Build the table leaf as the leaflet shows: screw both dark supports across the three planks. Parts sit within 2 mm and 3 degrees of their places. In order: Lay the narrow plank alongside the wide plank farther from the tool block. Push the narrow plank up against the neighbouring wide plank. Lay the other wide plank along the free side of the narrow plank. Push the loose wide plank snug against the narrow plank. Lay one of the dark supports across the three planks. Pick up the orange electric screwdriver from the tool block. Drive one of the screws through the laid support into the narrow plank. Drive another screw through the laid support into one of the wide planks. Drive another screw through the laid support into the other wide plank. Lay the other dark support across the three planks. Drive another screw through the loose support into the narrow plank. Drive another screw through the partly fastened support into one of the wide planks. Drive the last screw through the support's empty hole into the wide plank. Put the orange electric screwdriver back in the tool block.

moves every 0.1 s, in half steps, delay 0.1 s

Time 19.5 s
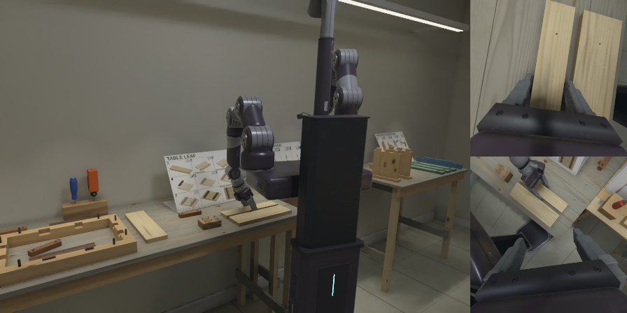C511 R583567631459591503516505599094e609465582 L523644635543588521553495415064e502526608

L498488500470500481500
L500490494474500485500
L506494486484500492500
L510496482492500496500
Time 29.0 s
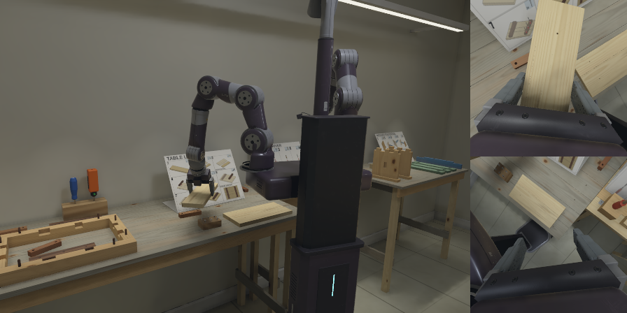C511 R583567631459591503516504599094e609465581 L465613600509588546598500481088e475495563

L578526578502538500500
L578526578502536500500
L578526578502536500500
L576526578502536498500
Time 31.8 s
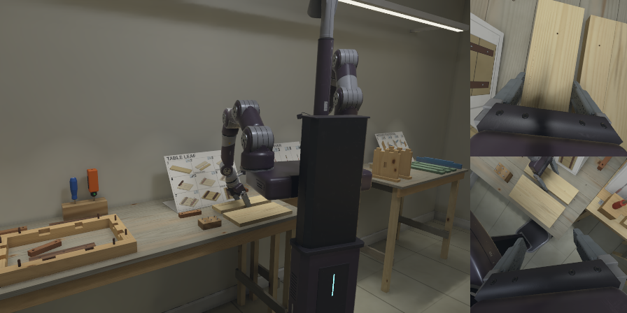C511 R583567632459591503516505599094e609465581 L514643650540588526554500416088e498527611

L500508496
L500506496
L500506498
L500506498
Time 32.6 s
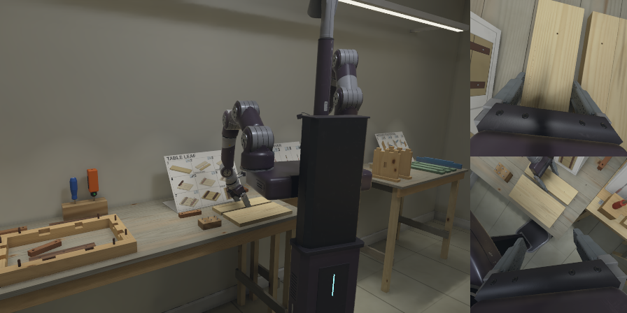C511 R583567632459591502516505599094e609465581 L514645650540588526554500416088e498529611

hold
hold
R500498498500500500465 L502498498500500500510
hold
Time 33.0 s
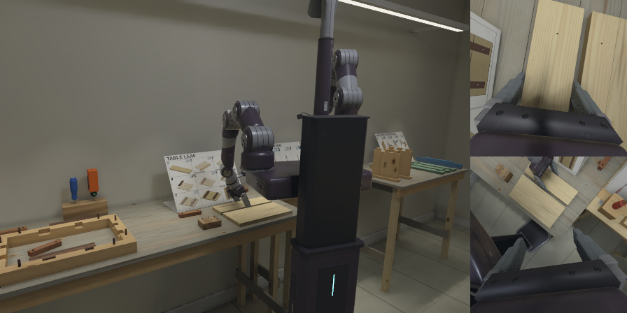C511 R583567631459591503516505599091e609465581 L514644649540588526554500416088e498529611

L500498498
hold
L500498500498500498500
L500494500492500494500
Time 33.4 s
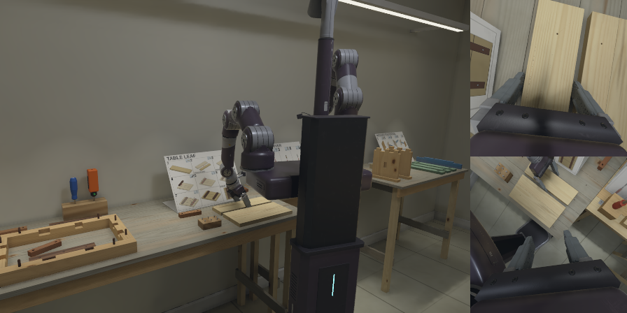C511 R583567631459591502516505599059e609465581 L514644649540588526554500416094e498529611

L500490500484500490500
L500484500478500486500
L500484498476500486500
L504488488482500490500
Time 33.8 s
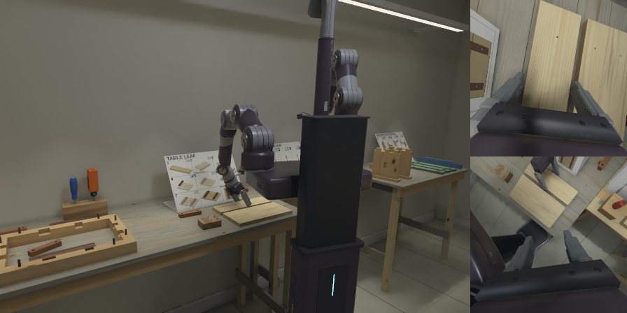C511 R583567632459591503516505599059e609465581 L514642650548587514553485417094e496529614

L508494482490500496500
L510496482
L512498482
L510498486
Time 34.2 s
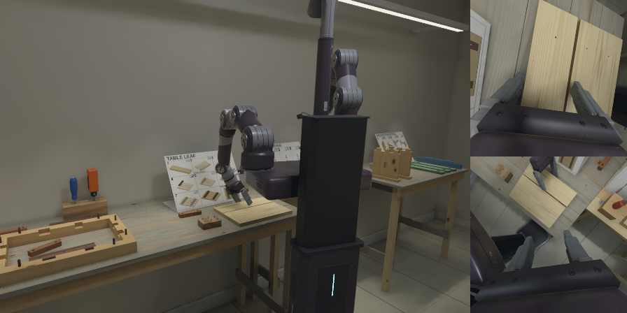C511 R583567631459591502516505599059e609465581 L516641647551586508552477418094e495529614

R498500498 L506498490
R490506496500498500500 L504498492
R476514494502496500500 L502492494
R460522489502494500500e490502520 L498476502
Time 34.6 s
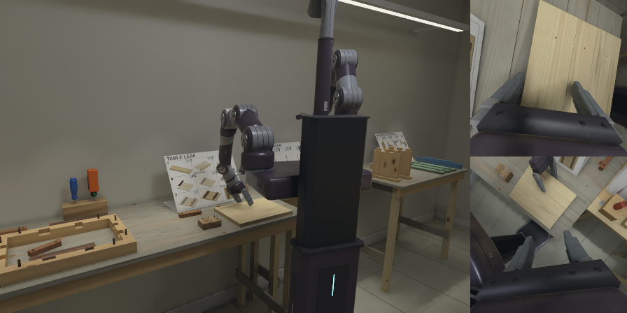C511 R581568631459591502515505599059e609466582 L517641645550586509552478418094e496528614

R442530487504494500500e483504530 L492456502
R426540485504492502500e473512537 L482440488502496502500
R414546482504488502500e463520543 L473432463502492504500
R406550480506486502500e451526545 L463434439502490508500
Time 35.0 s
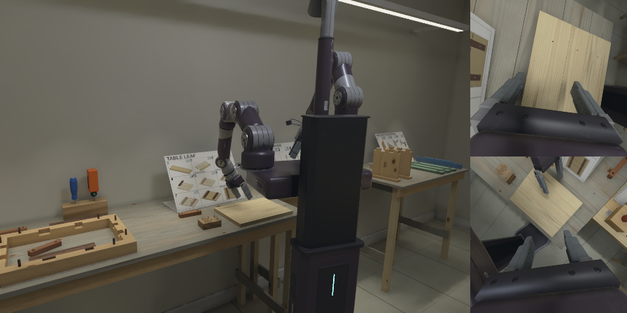C511 R568576629459591501510503600059e605467588 L514631644549586511555479419094e495520612

R404552480506488502500e443530541 L458438421502488510500
R404552482506488504500e439540533 L456442415502486512500e491456466
R404550482506488504500 L454442413502486512500
R404550482504488504500 L454440413502486512500
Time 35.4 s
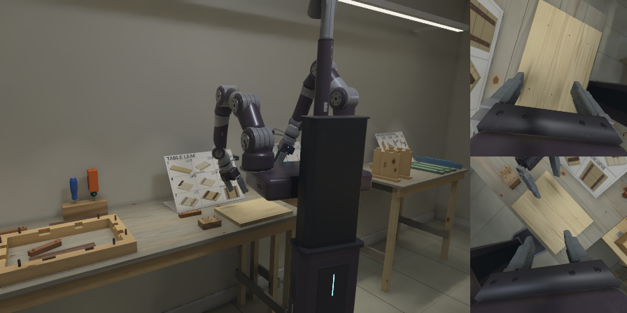C511 R546588625458591501500499600059e593474597 L505618628541590517564485424094e491503600

R406550482504488504500 L456442413502486512500
R404552482506488504500 L456442413500486512500
R404550482506488504500 L456444413500486512500
R404550484506488504500 L456444415502486512500
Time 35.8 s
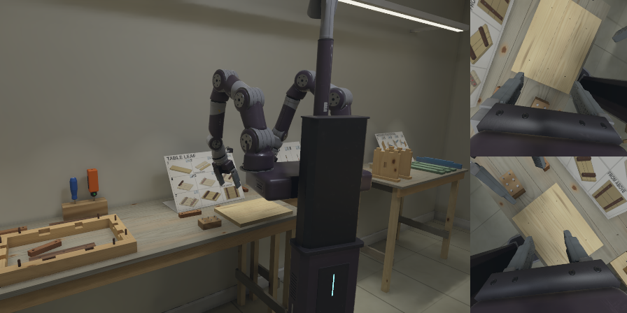C511 R525600621458591500491496599059e577485600 L494605609530592524573493432094e489487582

R404550484506488504500 L460448421502488510500
R408548484504488502500 L469460439500492508500e519468436
R414544486504488502500 L481476462498494506500
R428538489504490504500 L492490482
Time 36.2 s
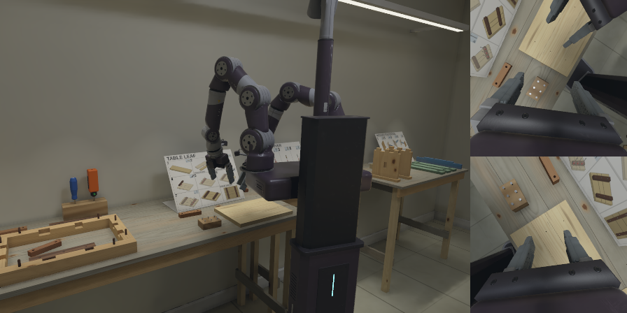C511 R505611618458591499482493598059e561498601 L486595594522593528579500438094e492477564

R444528491504492504500
R462516495
R478508498502498504500
R492502498
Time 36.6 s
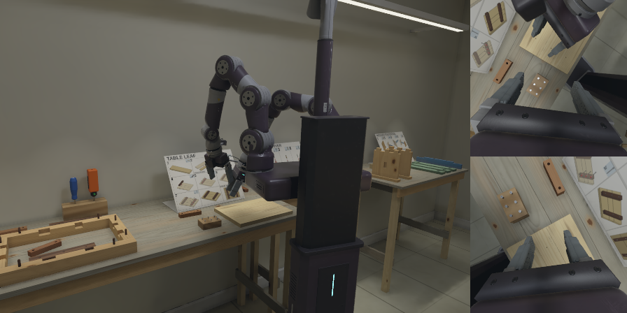C511 R494617616457590498477491597059e552506601 L485595593521594527579500439094e493476563

R498498498
R500498498500500500500
hold
hold
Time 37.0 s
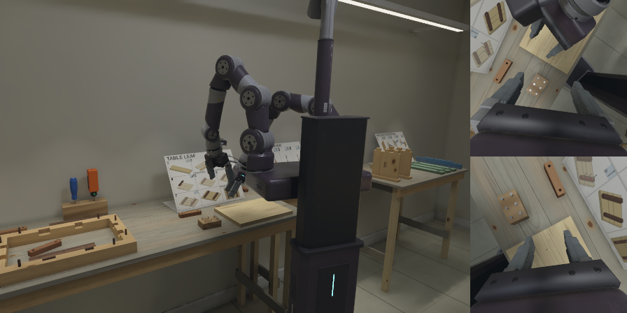C511 R493618616456590499477490597059e551507600 L486595593521594527579500439094e493476563

hold
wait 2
R506496498
hold
hold
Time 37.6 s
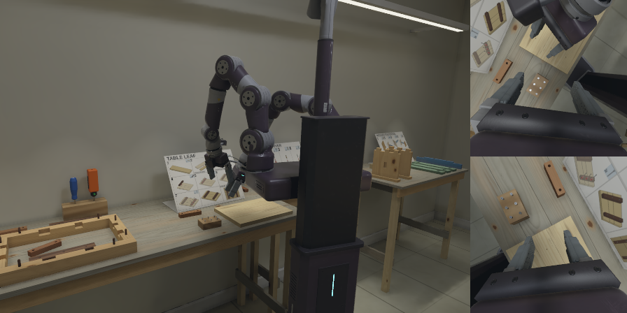C511 R493617616456590499477490597059e552507600 L485595593521594527579500439094e493476563

hold
B500501500
B502506502
B505513504
B508521507
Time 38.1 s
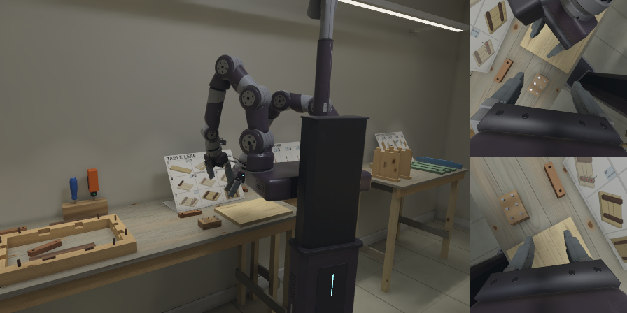C511 R492617615456590498476490597059e550507600 L484594593521594527579500439094e492476562

B511529509
B514536512
B516542514
B518548515
